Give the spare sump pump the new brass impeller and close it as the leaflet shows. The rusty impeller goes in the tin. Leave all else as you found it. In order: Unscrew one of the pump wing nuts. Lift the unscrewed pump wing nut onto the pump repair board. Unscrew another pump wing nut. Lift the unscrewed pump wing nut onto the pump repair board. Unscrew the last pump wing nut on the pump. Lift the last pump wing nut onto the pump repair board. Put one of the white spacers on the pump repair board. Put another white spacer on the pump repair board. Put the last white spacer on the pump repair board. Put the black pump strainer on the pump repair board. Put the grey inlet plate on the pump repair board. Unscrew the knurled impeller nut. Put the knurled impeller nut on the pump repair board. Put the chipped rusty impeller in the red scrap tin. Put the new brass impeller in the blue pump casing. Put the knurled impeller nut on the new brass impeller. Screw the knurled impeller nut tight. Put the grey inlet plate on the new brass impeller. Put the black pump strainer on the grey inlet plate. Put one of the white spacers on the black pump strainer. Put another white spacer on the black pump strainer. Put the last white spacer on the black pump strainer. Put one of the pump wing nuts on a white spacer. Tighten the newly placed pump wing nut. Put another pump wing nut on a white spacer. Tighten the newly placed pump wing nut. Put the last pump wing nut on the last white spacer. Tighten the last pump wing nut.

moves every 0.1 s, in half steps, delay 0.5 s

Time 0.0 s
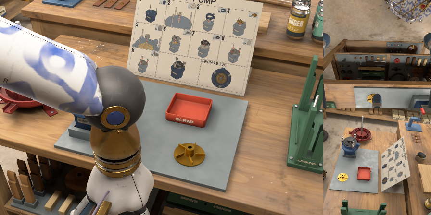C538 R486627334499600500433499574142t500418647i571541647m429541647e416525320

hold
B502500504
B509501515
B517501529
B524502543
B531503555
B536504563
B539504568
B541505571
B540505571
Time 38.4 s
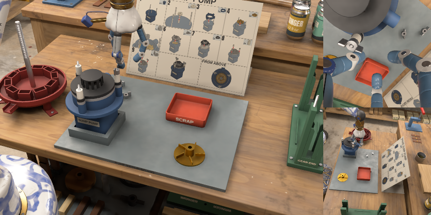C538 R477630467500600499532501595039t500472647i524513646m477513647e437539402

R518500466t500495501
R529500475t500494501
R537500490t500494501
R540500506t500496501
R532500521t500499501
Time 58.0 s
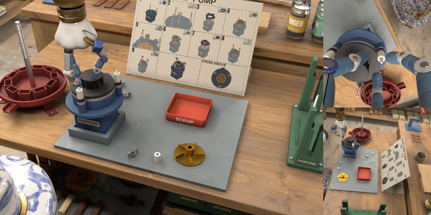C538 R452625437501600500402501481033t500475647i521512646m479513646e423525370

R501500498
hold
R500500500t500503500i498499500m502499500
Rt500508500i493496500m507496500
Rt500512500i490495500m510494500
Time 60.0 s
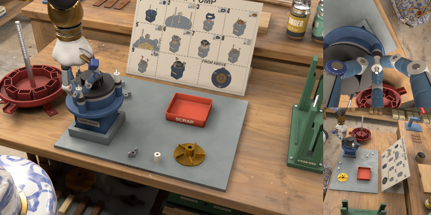C538 R450635438500600500402500481010t500487646i511507645m489507645e426526374

R514496601
R513500607
R513502607
R513506607
R514516605
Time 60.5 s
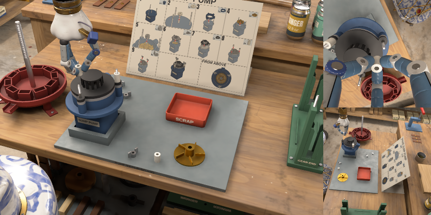C538 R451621444500600500402500481010t500487646i511507645m489507645e425526373

R514538598
R513560586
R508580561
R505598537
R504606518
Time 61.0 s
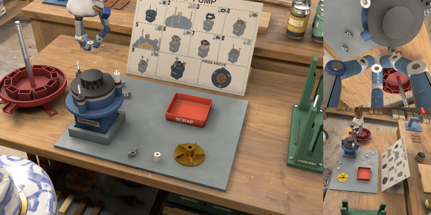C538 R454621472500600499402499481010t500487646i511507645m489507645e438536396

R501610507
R499608502
R500606500
R501594498
R499578497
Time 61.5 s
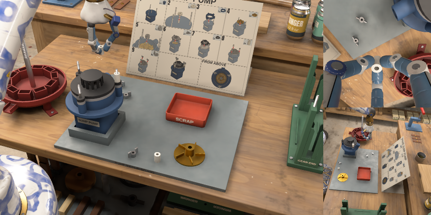C538 R457639492500600499402499481010t500487646i511507645m489507645e443553416

R499550497
R500528500
R500512500
hold
hold
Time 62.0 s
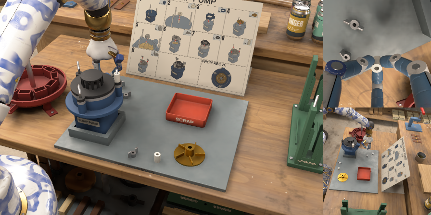C538 R457668493500600499402500481010t500487646i511507645m489507645e446564424

hold
Rt500504498i495497498m505497497
Rt500500499i499500500m501500500
Rt500499500i501500500m499500500
Rt500499500i501501500m499501500
